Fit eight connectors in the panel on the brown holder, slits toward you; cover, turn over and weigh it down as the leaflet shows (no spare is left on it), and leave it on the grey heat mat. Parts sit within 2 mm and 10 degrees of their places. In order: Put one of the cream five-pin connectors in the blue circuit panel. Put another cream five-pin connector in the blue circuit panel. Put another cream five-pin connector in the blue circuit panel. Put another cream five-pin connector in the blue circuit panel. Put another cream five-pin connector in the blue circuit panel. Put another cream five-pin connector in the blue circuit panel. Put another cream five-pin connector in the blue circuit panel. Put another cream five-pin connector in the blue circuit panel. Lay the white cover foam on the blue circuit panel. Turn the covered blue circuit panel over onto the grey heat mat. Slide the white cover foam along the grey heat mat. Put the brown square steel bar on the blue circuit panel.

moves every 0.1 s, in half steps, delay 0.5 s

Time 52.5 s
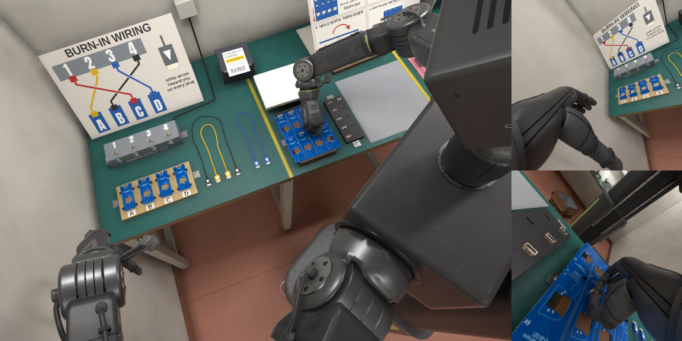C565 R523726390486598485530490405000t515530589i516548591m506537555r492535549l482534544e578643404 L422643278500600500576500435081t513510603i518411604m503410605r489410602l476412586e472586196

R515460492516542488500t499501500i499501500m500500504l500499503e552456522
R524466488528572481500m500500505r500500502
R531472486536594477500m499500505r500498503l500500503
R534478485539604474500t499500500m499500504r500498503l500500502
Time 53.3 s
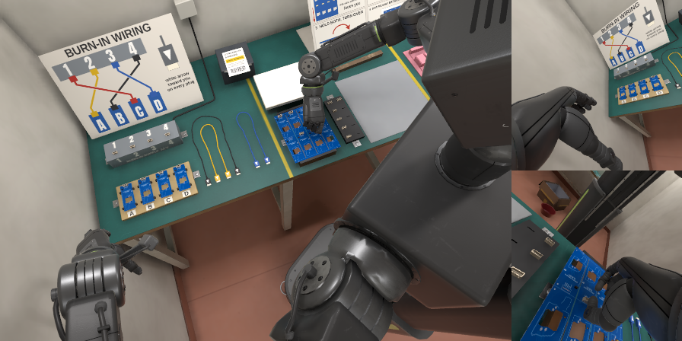C565 R525720389490599497510497401005t516527590i515551591m506537558r492535550l482533546e585636407 L421643278500600500576500435081t513510603i518411604m503410605r489410602l476412586e472586196

R542494492504620495500r500501502l501499502
R544498492501620498500l501499501
R546500493500620500500r500500501
R545504490503620505500
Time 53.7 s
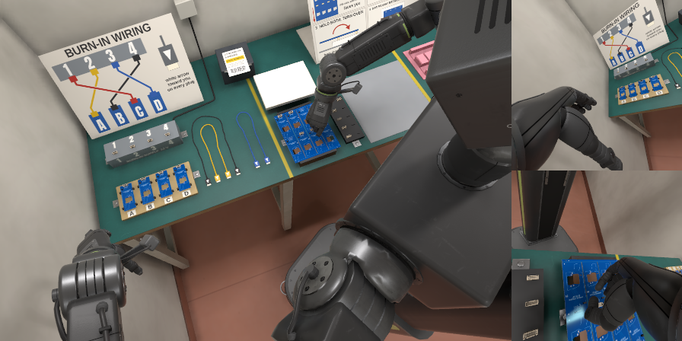C565 R532717388512597521452524416005t515527590i515552592m505537561r492533554l482534548e596629409 L422643278500600500576500435081t513510603i518411604m503410605r489410602l476412586e472586196

R543506490507620510500
R541510489513618519500e537514480
R537512486521616527500
R534516485526614533500
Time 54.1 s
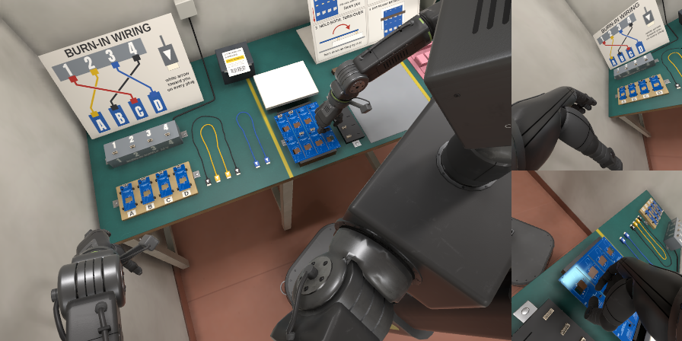C565 R539716385530595510410531468005t515527590i515552592m505537562r492534555l482533550e607628406 L422643278500600500576500435081t513510603i518411604m503410605r489410602l476412586e472586196

R532516484530612534500
R533522487527596529500
R539532495521570521500
R536532498511540512500
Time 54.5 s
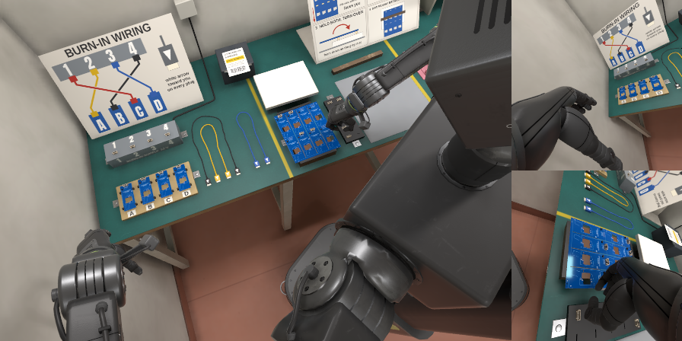C565 R546717383526596492411527536005t515527590i515552592m505537562r492534556l482533550e616629402 L422643278500600500576500435081t513510603i518411604m503410605r489410602l476412586e472586196

R525522501
hold
hold
hold
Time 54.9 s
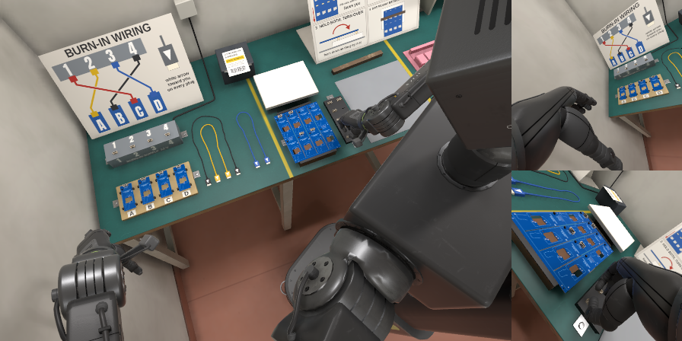C565 R551720381504600498450504586005t515527590i515552592m505537562r492534556l482533550e617639398 L422643278500600500576500435081t513510603i518411604m503410605r489410602l476412586e471586196

R495512511502500499500
R490522520
R490530520
R495530511
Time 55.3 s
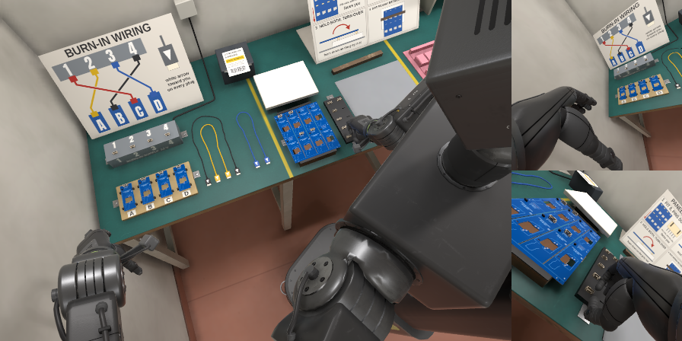C565 R555724381498600502466497594005t515527590i515552592m505537562r492534556l482533550e617643395 L422643278500600500576500435081t513510603i518411604m503410605r489410602l476412586e471586196

R499520504
R502510501
hold
Rt500502500i500498500
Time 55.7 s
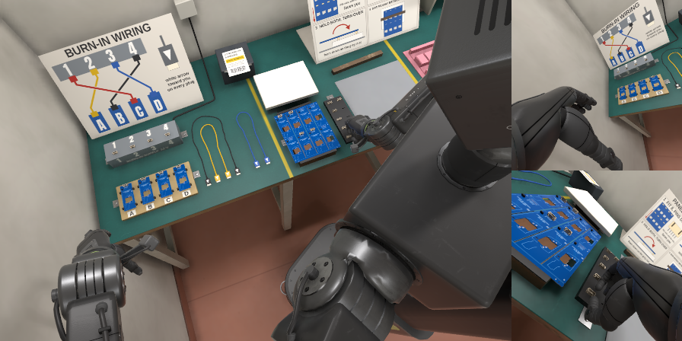C565 R554727383499600503466497594005t515527590i515552592m505537562r492534556l482533550e617644395 L422643278500600500576500435081t513510603i518411604m503410605r489410602l476412586e471586196

Rt500504500i501495500
hold
Ri500496501
Rt500502501i500496501
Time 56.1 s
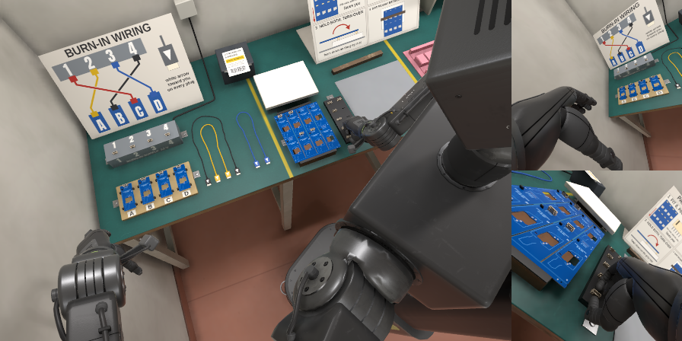C565 R554730384499600503466496594005t515527590i515552591m505537562r492534556l482533550e615645395 L422643278500600500576500435081t513510603i518411604m503410605r489410602l476412586e471586196

Rt500498500i499500500
Rt500501499i500498499m500500499r500500499l500500499
Rt501503498i501497498m500500497r500500497l500500498
R504500499
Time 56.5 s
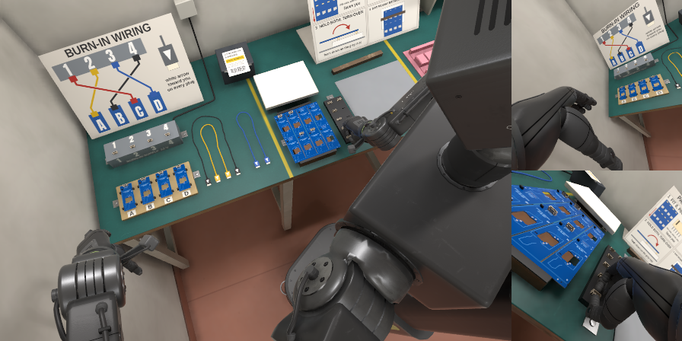C565 R554730384499600503466496594000t515530590i516547591m505537562r492534556l482533550e615645395 L422643278500600500576500435081t513510603i518411604m503410605r489410602l476412586e471586196

R502490499m500500497r500500497l501500498e496494505
R500478500t500503499i500497499m500500497l501500498e498488508
R493468504502502499500r500500498
R485462508m500500497r500500498l500500498
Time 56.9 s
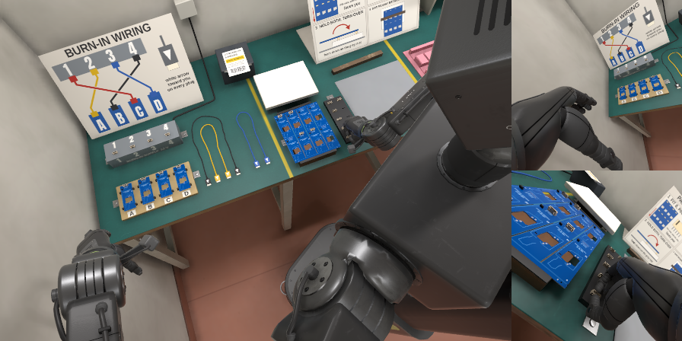C565 R553730384499600503466496594000t514530590i516546591m505537562r492534555l482533549e615645395 L422643278500600500576500435081t513510603i518411604m503410605r489410602l476412586e471586196

R476462510r500500498e521512479
R459468517503500497500i501496499m500500498r500501498e543550440
R446480528506500493500i501496498m500501498l500501499e547592397
R440490541509502492500e526618368
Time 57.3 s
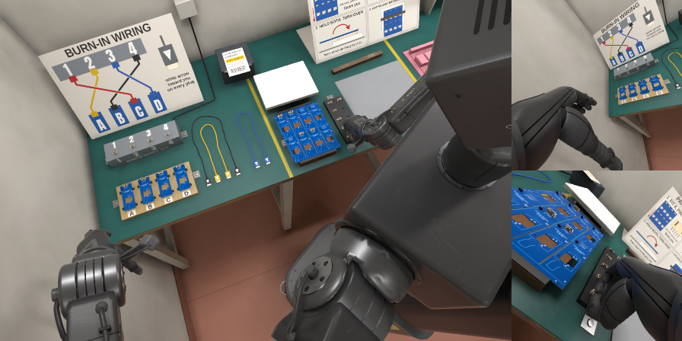C565 R553728384499600503466497594000t515531590i516546591m505537558r492533552l483533547e615644395 L422643278500600500576500435081t513510603i518411604m503410605r489410602l476412586e471586196

R431496551511504491500e489634347
R419498557512506489500t500504499r499501499l500501499e440636341
R407500560512508487500e395622359
R400500562512506487500e368592397
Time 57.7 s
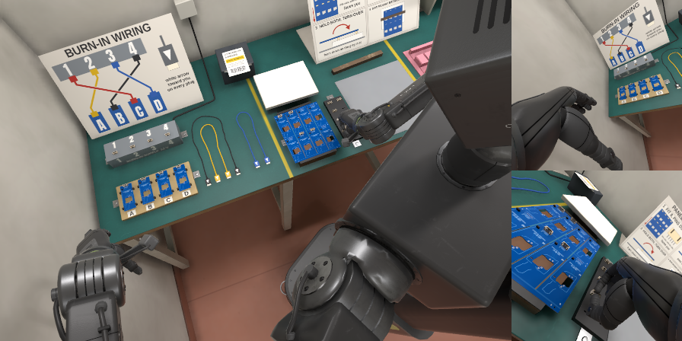C565 R548722386501600505466496594000t515531590i516546592m505537555r492534549l482533545e618646393 L422643278500600500576500435081t513510603i518411604m503410605r489410602l476412586e471586196

R411506555512504489500e373560436
R432518547e401534461
R457522541e429520473
R472516544e447512480
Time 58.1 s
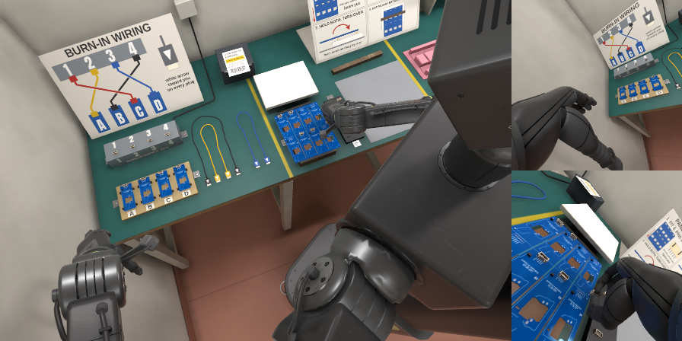C565 R535721395507599509467494594000t514531590i516545591m505538554r492535549l482534544e617668369 L422643278500600500576500435081t513510603i518411604m503410605r489410602l476412586e471586196

R483506537502500501500e462506489
R491502522
hold
hold
